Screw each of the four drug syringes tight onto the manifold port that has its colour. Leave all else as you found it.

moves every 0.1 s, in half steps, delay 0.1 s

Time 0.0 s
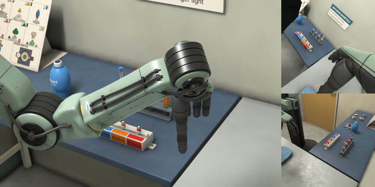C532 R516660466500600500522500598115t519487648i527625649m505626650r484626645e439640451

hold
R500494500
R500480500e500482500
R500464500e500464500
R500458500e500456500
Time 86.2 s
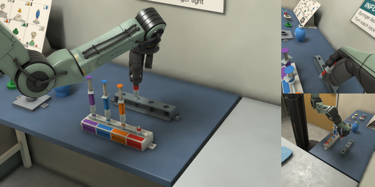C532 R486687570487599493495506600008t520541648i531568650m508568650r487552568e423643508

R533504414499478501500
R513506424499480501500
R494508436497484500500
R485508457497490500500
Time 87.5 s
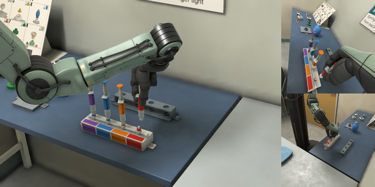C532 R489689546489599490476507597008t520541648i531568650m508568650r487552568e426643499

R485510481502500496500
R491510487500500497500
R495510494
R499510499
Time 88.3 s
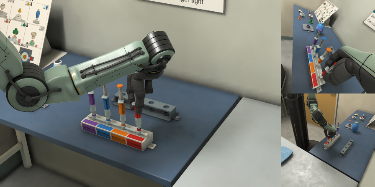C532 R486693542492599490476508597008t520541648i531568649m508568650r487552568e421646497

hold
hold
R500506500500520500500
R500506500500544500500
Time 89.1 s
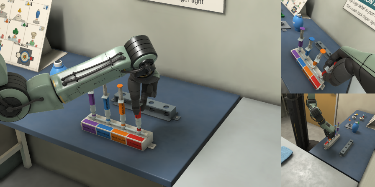C532 R486693542488599495528509596008t520541648i531568649m508568650r487552568e410650493

R499504499497578503500
R499504499497574503500
R499504499498570504500
R499504499498568504500
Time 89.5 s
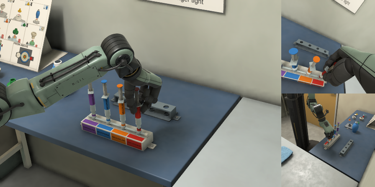C532 R486694542484599501575511565008t519541648i531568649m508568650r487552568e397654491

R499502499498568504500
R499502499500566506500
R497502500501566504500
R497502500501566504500
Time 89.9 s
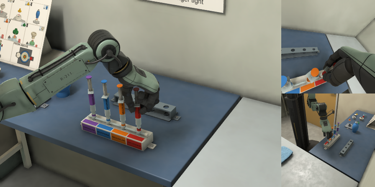C532 R486694541483598510597514520008t519541648i531568649m508569650r487552568e391655491

R497502500501566504500
R497500500501568504500
R497500500501570504500
R496500501503570503500
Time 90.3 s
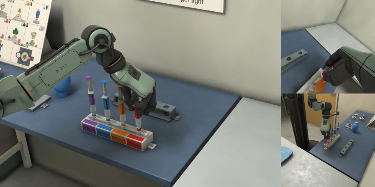C532 R486694541489598518594516470009t519541648i531568649m508569650r487552568e391655493

R496500501501572501500
R496500501500574503500t502510497m500493497
R497498503500570503500
R497498503501558501500
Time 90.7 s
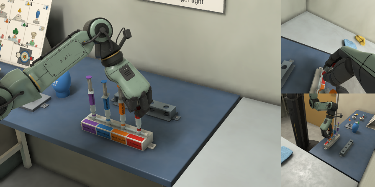C532 R486694541500598522564517425009t519541648i531568649m508569650r487552568e395654498

R497498503500538500500
R499496501501518501500
R500496503501504501500
hold
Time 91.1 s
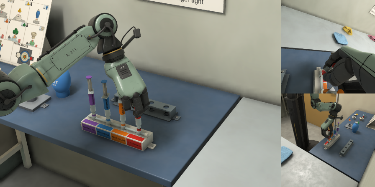C532 R485694541505598521544517412009t519541648i531568649m508569650r487552568e399652502

hold
Rt501505499i499498500m500496499
R501498501503498500500t500499500i500499500m500499500
R500498500503496500500i500501500m500501500
R500500500504496502500t500499500
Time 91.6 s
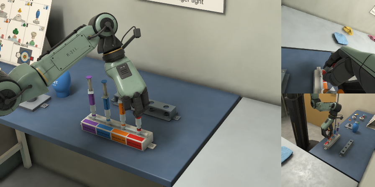C532 R486693542505597522545518412010t519540649i531569650m508570651r487552568e399652502

R500500500504494502500t500499500m500501500
R501500499504490502500i500501500m500502500
R501500499504478502500t500495500i500505500m500506500r500500501
R503500500504466502500t500492500i500511500m500512499r500498505
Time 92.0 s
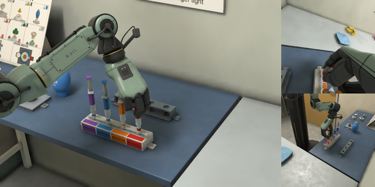C532 R486693542502597525550521416013t519539649i531570650m508572650r487552568e399652501

R503500500501450501500m500509499r500497508
R503500500500434500500t500497500m500504500r500497508
R499500501499428496500r500499506
R494500503496426493500r500500504
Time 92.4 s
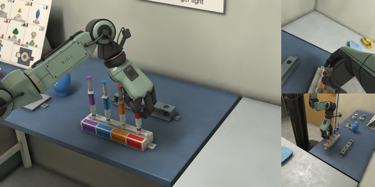C532 R486693542490597524580522445030t519532649i531581650m508581650r487549576e395654497

R494498503499428493500
R499500501502430496500
R501502499500432497500
R504500499500434500500
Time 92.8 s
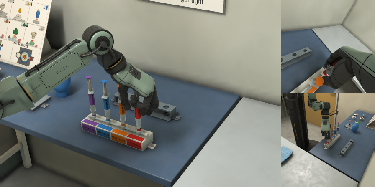C532 R485693542483597515598518495030t519532649i531581650m508581650r487549579e391655492

R503500500500434500500
R503498500500434500500
R500500500500434500500
R503500500500430500500
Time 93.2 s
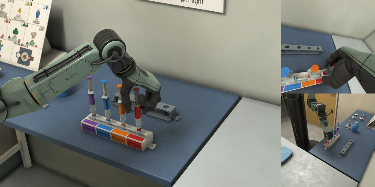C532 R485693541478597504588518544030t519532649i531581650m508581650r487549579e394654492

R503500500500428500500
R503498500501426501500
R501500501501424501500
R501500501500422500500t500503500i499497500m500496500
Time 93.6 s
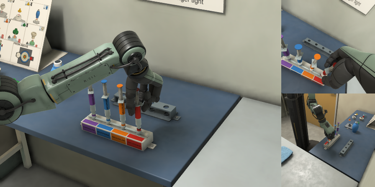C532 R486693541479597492551518584030t519532649i531581650m508581650r487549579e404652493

R501500504500418500500t500505500i500495500m500495500
R501500504500420500500i500495500m500495500
R500500506500436500500t500504500i500495500m500494500
R500498506500458500500t500504500i500495500m500495500
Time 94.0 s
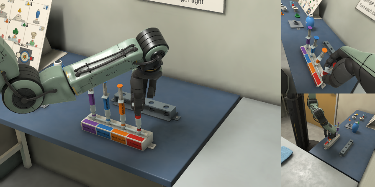C532 R486694541487597482494518598020t519536649i531576650m508576650r487549579e418647497

R500498503500480500500t500504500i500495500m500494500
Rt500504500i500495500m500494500
Rt500504500i500495500m500494500
Rt500499500i500494500m500499499
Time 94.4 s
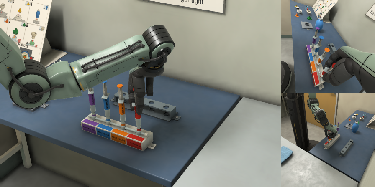C532 R486693542490598480481518597011t519540649i531571650m508570651r487549579e422645499

Rt501504499i499498499m500497498
R499502499t501511497i499496498m500494497r500500498
Rt502513496r500500496
R499500499500506500500i499495498
R499500499499524501500t501513496m500492497r500500497
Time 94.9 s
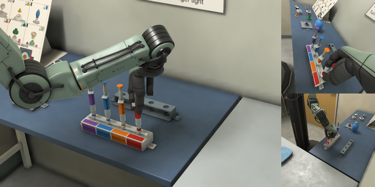C532 R486693542490598480481517597009t519541649i531569650m508569650r487549577e422645499

R499500499499544501500t501515495i498494497m500491496r500500497
R499500496500566500500t501516495i498493498r500500497
R499500496500580500500m499491496r500501497
R497500497500582500500r500501497
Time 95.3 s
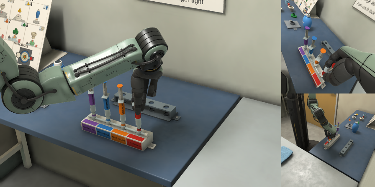C532 R486693542484598485513517598009t519541648i531569650m508569650r487549573e415648496

R497500497500580500500r500501497
R497500497499578501500
R497500497499576501500r500501497
R496500498500572500500
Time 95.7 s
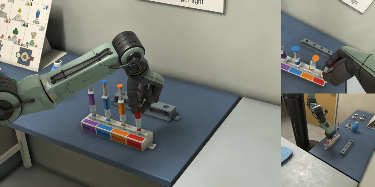C532 R486693542478597497566517573008t519542648i530569650m507569650r487550570e402653493

R496500498500570500500
R496500498499568501500
R496500498499566501500
R496500501500566500500
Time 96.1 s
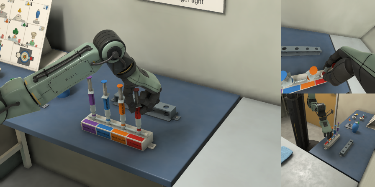C532 R486693541479597509594517528008t519542648i531569650m507569650r487551567e393654492

R496500501500568500500
R496500501499568501500
R496502501500568503500
R497502503501570501500
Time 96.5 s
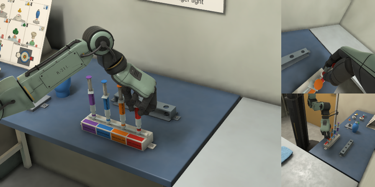C532 R486694541487598518596517478008t519542648i531569650m507569650r487551567e391655493

R497500503500572500500
R496500504499574501500
R497500503500570503500
R498500504501560501500
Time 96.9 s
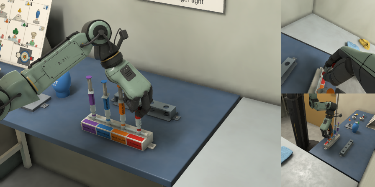C532 R485694541498598522571517431008t519542648i531569650m507569650r487551567e394654497

R498500504501546501500
R500500503500524500500
hold
hold
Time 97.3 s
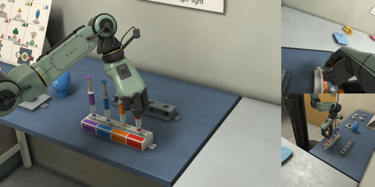C532 R485694541506597522544517412008t519542648i531569650m507569650r487551567e399652502

Rt502510497i499496498m500494497
R500500503501498501500t500502499i500499499m500498499
R501500501503496503500t500499500i500501500m500501500
R501500501504496502500
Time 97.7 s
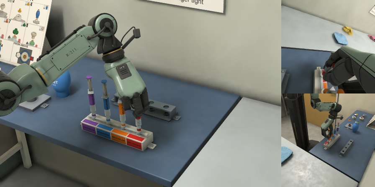C532 R485694542505598522544517412010t519541648i531570650m507570650r487551567e399652502

R501500501504496502500t500499500i500501500m500501500
R501500499504490502500t500499500m500501500
R504500499504480502500t500496500i500504500m500504500
R504500499504466502500t501493500i500508500m500509500r500499504
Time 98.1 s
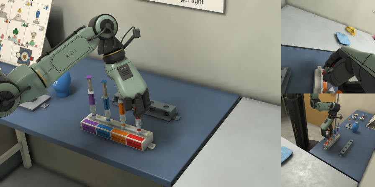C532 R486694542502597525550521416013t518539648i531571650m507571650r487551567e399652501

R501500499501448501500t501492500i500509500m501512500r500499506
R500500500500436500500t501495500m501508500r500500508
R499500501499430496500m501502500r500499507
R497500503499426493500r500499506
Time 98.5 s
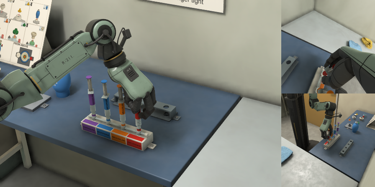C532 R486694542490597524579522443030t519532648i531580650m508582650r487550574e395654497

R496500504499426493500
R499500501499430496500r500499502
R500500500500434497500
R501500499501434499500
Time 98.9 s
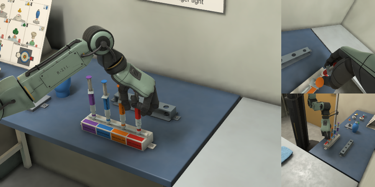C532 R485694542483597515598518494030t519531648i531581650m509581650r487549579e391655492

R501500499500434500500
R503500500500434500500
R503500500500434500500
R503500500500432500500
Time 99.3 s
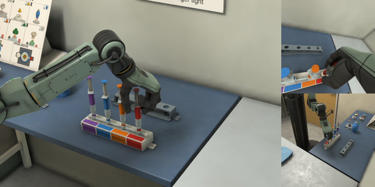C532 R485694541478597505589518543030t519531648i531581650m509581650r487548579e394654492

R503500500500430500500
R501500501500428500500
R501500501500424500500
R501500501501420501500t500501500i500498500m500498500
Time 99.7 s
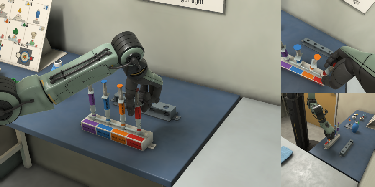C532 R485694541479598493553518583030t519531648i531581650m509581650r487548579e403652493

R501500501501418501500t500504500i500495500m500494500
R501500504500416500500t500504500i500495500
R500498506500428500500t500504500i500495500m500494500
R500498506499448501500t500504500i500495500m500494500
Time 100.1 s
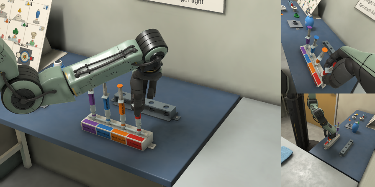C532 R486694541487598482495517598022t520535648i531576650m509575650r487548579e417647497

R498500504499470501500i500495500m500494500
Rt500504500i500494500m500494500
R499500499500498500500t500504500i500494500m500497500
Rt500504500i500494500m500500499
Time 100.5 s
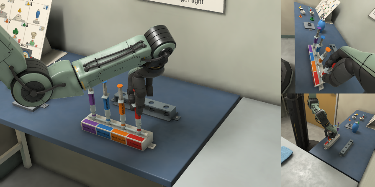C532 R486694542490597480476518595012t520539649i531570650m509570651r487548579e423644500

Rt500501499i499498499m499497498
R499500499t500507498i499496498m499493497r500500498
Rt501512496i498494497m499490497r500500496
Rt502515495i498492497m500489496
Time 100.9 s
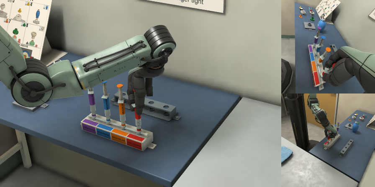C532 R486694542490597480476518595010t519540648i531568650m508570650r487548578e423644500

R501500499500516500500t502515495r500500496
R500500497500536500500r500500497
R502500496500558500500r500500497
R500500494497576500500r500501497
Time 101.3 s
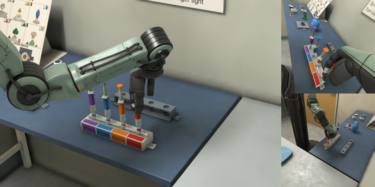C532 R486694542487598482494517598009t520541648i530567650m509569651r487548574e420646498

R499500496497584500500r500501497
R499500496500582500500
R497500494500580500500r500501497
R496500496499578501500
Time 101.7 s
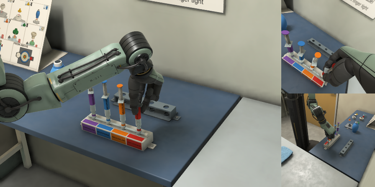C532 R486694542479598493552517584009t520541648i530568650m509570651r487549570e408651494

R496500496499576501500
R495500497499572501500r499502499
R495500497500570500500
R496500498500570500500
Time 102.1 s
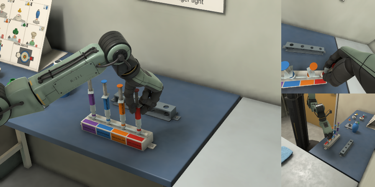C532 R486694542478597505589517543009t519541648i530568650m509570651r486551568e396654492

R494500500499568501500
R494500500499568501500
R494500500500568503500
R494500500501568501500
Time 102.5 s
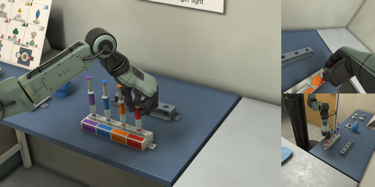C532 R486694541484598515598517493009t519541648i530568650m509570651r486552568e391655492

R496500501500570500500
R494500503499568501500
R494500503500558503500t504514496i499494498m498488494
R496500501500546503500
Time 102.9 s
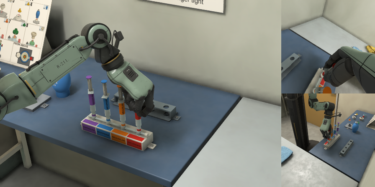C532 R486694542494598521583517446009t517541648i530567650m509571651r486552568e392654495

R496500501500528503500
Rt507514496m499487494
hold
hold
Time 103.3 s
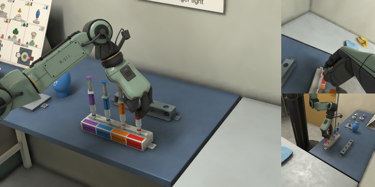C532 R486694542497598522572517433008t516542648i531567650m507570651r486552568e394654497

R499500501501498501500t505509497i499496498m500491496
Rt501503499i500499499m500497499
R499500501500498500500t500499500i500501500m500501500
R499500501500496500500
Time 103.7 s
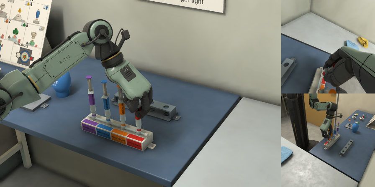C532 R486694542497597522573517434009t516541647i531567649m508571651r486552568e394654497

R499500501501494501500t500499500i499501500m500501500
R500500500501492501500t500499500m500501500
R500500500500484500500t500496500i500503500m500504500
R500498500500474500500t501493501i500510500m500509500r500498504
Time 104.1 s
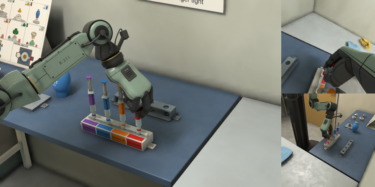C532 R486694542495597522577518438012t516540648i531569650m507572651r486552568e394654497

R501498499500456500500t502491501i500513500m500511499r501497507
R504498499500440500500t503499501i500505500m501501499r501497508
R503490500501434499500t502498500i500502500m501499499r500499506
R504484502501432499500t501496500i500502500m500501500r500500505
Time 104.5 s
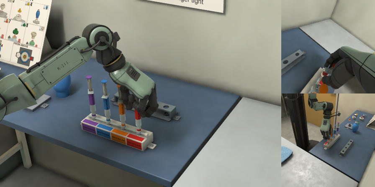C532 R486694542487597518594518471027t518533649i531579650m508580650r487549575e392655494

R503476500500432500500t501492500i500506500m500506500
R504460502501434499500t501495500r500500502
R503448503500434497500
R501438501502430496500
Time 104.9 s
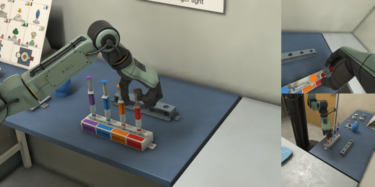C532 R486687542480598510596517521038t519527649i531584650m508584650r486549579e394654492

R499432501503428495500t500499500i500501500m500501500
R499428499505432490500t500496500i500504500m500504500
R496428493507438483500t500499500i500501500m500501500
R486436478514454474500t500496500i500504500m500504500
